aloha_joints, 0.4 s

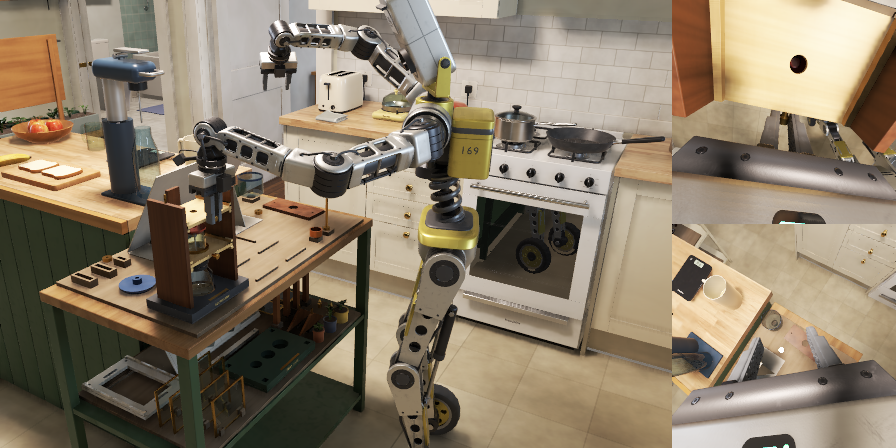R joints 128 15 -115 65 -86 103 101, 558 -206 451, 25 -51 -82, -90 -44 0, 60. L joints 79 55 -61 66 76 -103 -11, 519 438 251, 4 -1 -100, -32 -95 0, 13. Torso joints 478. Base. Camera -42 1710 804, 19 -90 -38, -98 -21 1
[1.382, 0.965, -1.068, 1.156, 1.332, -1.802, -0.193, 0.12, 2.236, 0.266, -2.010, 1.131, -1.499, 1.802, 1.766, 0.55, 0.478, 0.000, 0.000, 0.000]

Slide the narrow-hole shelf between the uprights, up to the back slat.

[1.384, 0.960, -1.068, 1.149, 1.329, -1.799, -0.195, 0.00, 2.236, 0.266, -2.010, 1.131, -1.498, 1.803, 1.766, 0.55, 0.479, 0.000, 0.000, 0.000]
